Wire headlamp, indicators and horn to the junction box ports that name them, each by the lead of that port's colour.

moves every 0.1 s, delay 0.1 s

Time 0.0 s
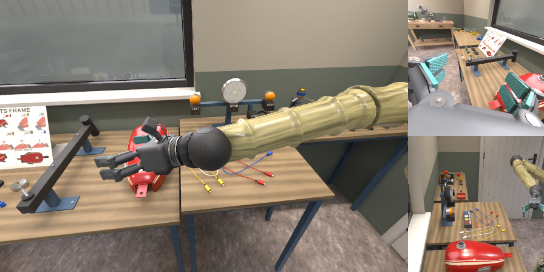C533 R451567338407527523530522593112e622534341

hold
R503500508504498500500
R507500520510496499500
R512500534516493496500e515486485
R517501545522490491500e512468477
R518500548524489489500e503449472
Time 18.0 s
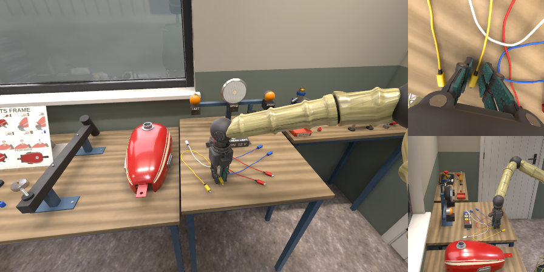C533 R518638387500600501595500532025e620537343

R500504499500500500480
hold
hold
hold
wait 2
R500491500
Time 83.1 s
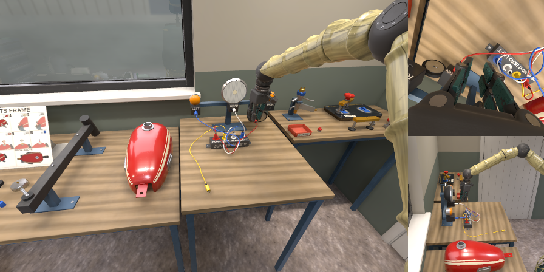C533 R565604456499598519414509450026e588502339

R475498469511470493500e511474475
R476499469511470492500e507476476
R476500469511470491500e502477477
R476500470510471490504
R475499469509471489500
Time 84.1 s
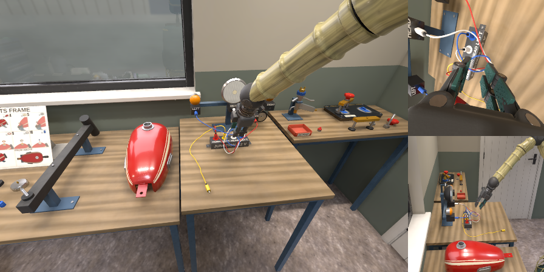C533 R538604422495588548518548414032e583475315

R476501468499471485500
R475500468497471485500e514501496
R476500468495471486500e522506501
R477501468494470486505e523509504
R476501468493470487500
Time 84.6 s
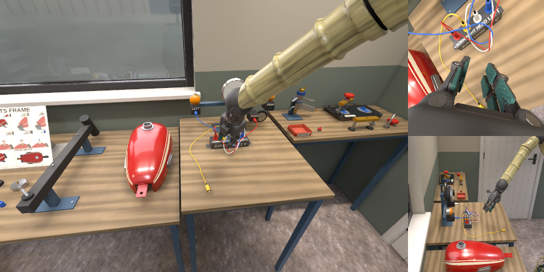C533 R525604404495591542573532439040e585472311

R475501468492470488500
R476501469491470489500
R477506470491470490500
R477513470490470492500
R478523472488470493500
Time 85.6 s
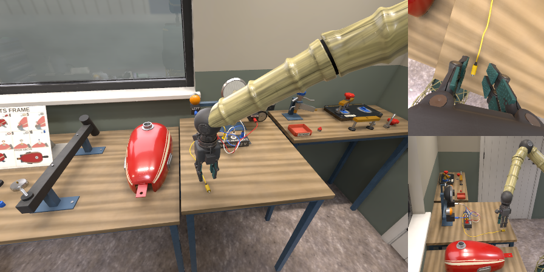C534 R504624377499600505596500526041e592494331

R501509497
R501503499
R500501500
hold
hold
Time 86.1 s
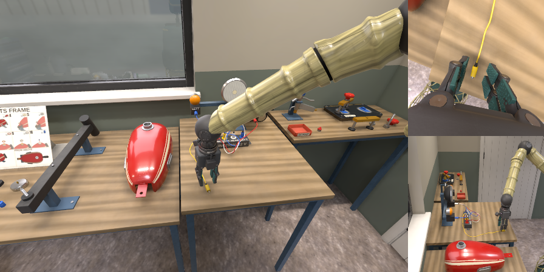C533 R504628376499600505596500527041e591497334

hold
R500505501499499500497
R499511502499498500483
R499517502499498500500
R499518501
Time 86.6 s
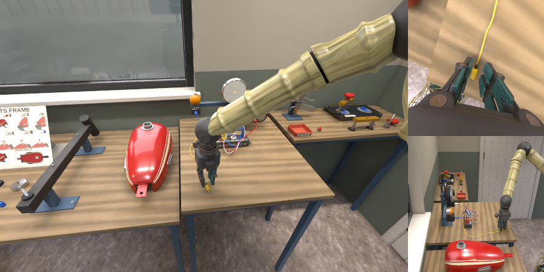C534 R504632377499600504596500529024e591499335

R499516500500499500500
R499511500
R500506500
hold
R500502500
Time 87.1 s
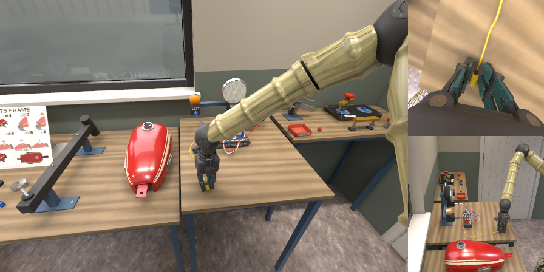C533 R504638377499600503595500530024e588502339

R500502500500500500476
hold
hold
hold
hold
hold
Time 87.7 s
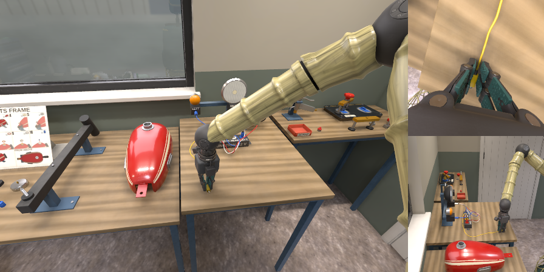C533 R504638377499600503595500530013e588502339

R500488500
R500473500501501500500e511489489
R503456503503504501500
R508447508506509503500
R516447516509517505500
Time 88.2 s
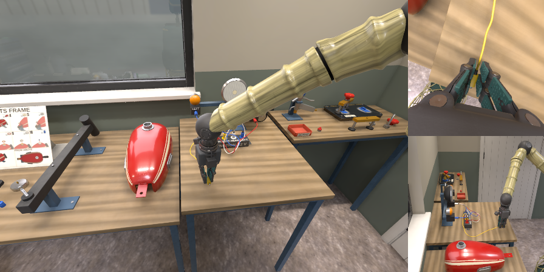C534 R505624378498600507597501525013e592497334

R524454522511525506500
R528462526510529506500
R529468527509530506500e506476470
R529476527508531507500e502480475
R529484527508531508500e496482479
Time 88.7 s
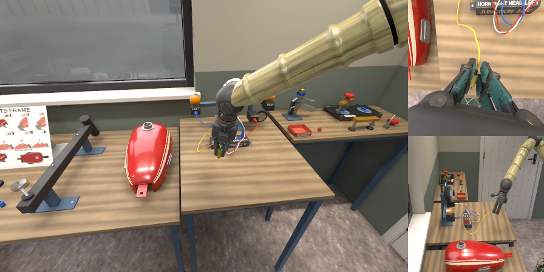C533 R519602391494596527597512477013e600481315

R529491527508530509500e491484484
R529496527508530510500e486485487
R530499527507530510500e482486491
R530500527507530510500e479488494
R530500528505531511500e478491498
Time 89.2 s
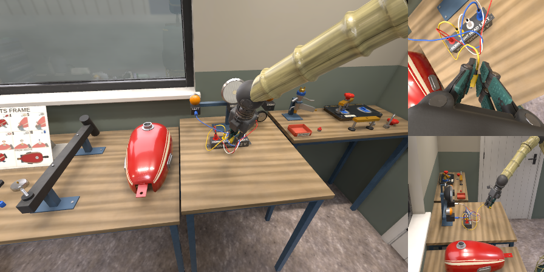C533 R536599406497590542565534432013e596473307

R531500528504531511500e478494502
R532500528503531510500
R532501527502531509500
R531500527501531508500
R531500527501532507500
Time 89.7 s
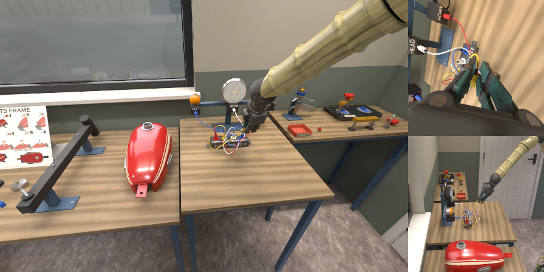C533 R553599421505588547508547412013e587471308

R531500527500532506500
R531501527499532504500e483511520
R531501527499533502500
R531501526499533501500
R530500526501532500500
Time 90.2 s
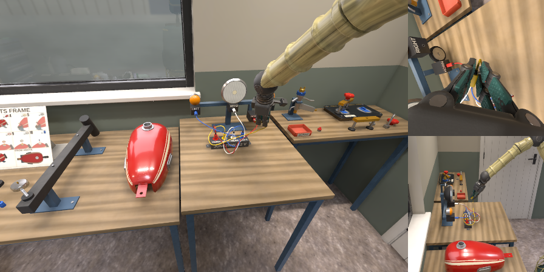C533 R571599436524590537451544425013e577476318

R530500526502532499500
R530501526503533497500
R530501525503532495500e471529530
R528501526502531492500e472537533
R526502527501529490500e474545537
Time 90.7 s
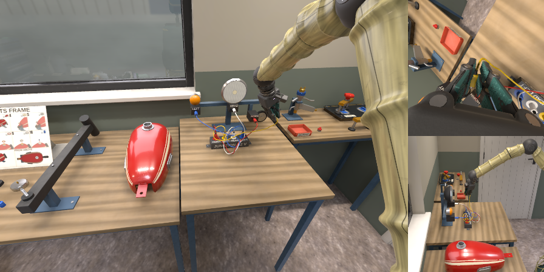C533 R588599450545587519419549469013e564488332

R516506530500520492500
R507508529499510494500
R503506520
R501502512
R499499505
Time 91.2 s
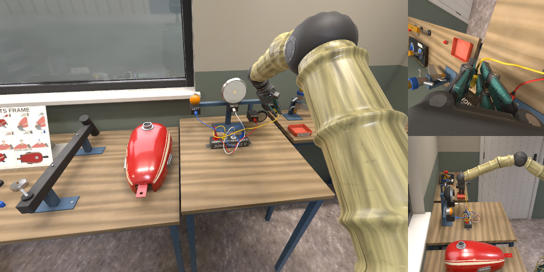C534 R594601464557582505419557490013e556510348

hold
hold
R500499500
R500499500
hold
hold
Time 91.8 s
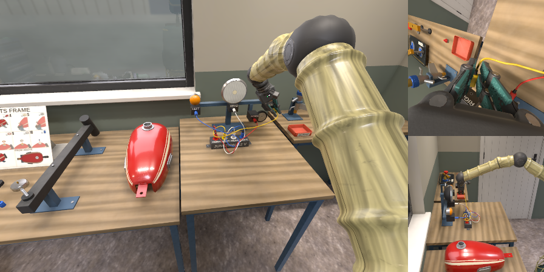C533 R594601465557582506419557489013e556511349

R499501502
R498502504
R497503504
R497503504
R498502504
R499501505
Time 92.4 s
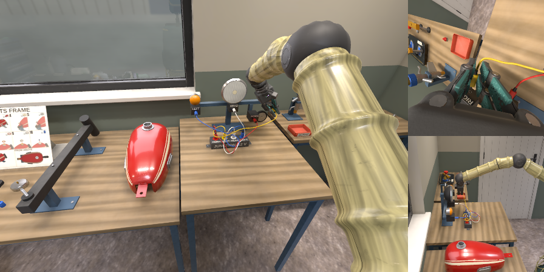C533 R593602467557582506419557489013e556514351

R499500505
R499499505
R499499505
R499500505
R500500506501500500500
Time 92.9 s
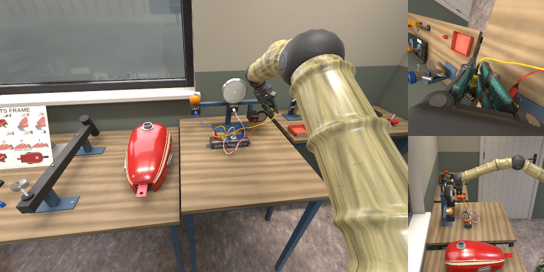C533 R592603469557582505419557489013e556517352

R499500508
R499500509
R499500510
R500500511
R500501501500500500500
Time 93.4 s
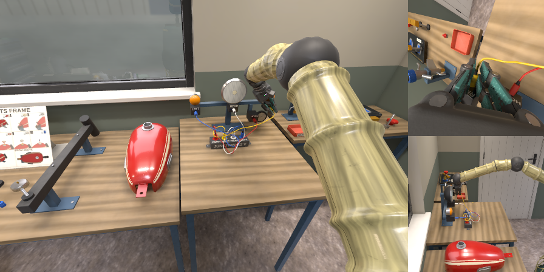C533 R592603472557582505419557490013e556521354

R500500501501499500500
hold
hold
hold
hold
R500500500501499500500
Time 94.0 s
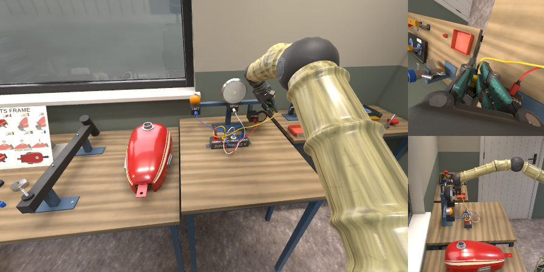C533 R592603471557582505419557490013e556520354

R500500498
hold
hold
R500499500500500500500
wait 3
R500499499500500500513
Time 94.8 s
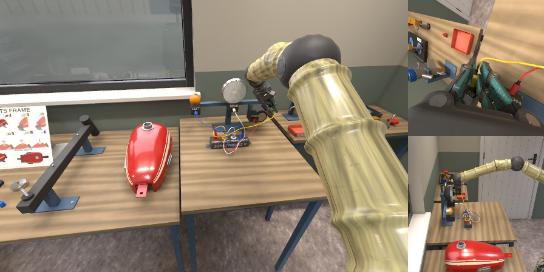C533 R592603471557582506419557490013e556519353

hold
hold
hold
hold
R495490497
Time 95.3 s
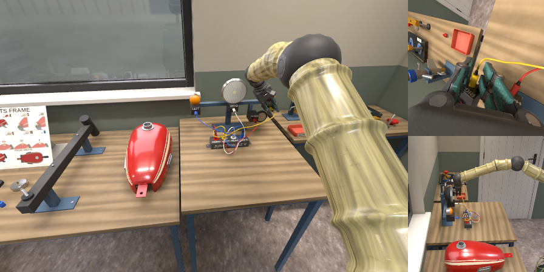C533 R592602471557582506419557490026e556519353

R491478493500500500504
R490465480
R493460465500500500530
R501464452
R508475444500501500535
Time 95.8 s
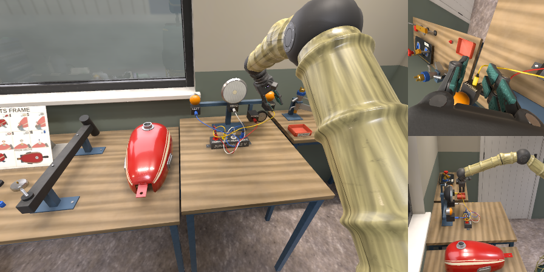C533 R589588460557582507419557490053e553504345

R510487448e502456463
R508495459499500500516e504469472
R505500474
R502501487
R500501496
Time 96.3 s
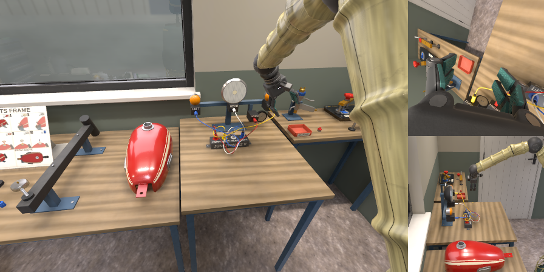C533 R593583438557582507419558490086e552483328

hold
hold
hold
hold
hold
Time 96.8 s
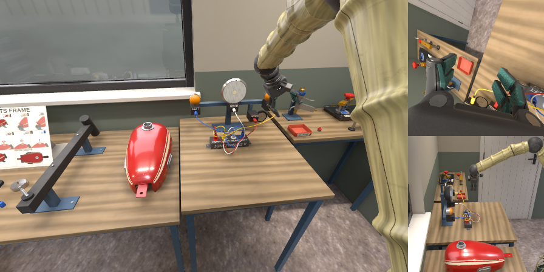C533 R593583438557582506419557490086e552482327

hold
hold
R499499500
hold
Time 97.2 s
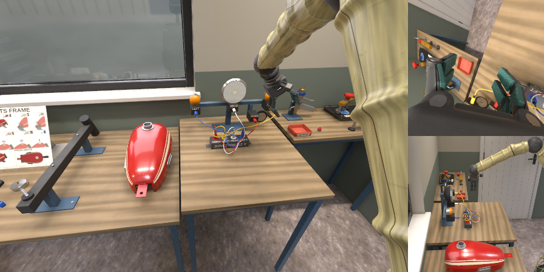C533 R593583438557582506419557490086e553483327

hold
hold
hold
hold
hold
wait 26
done
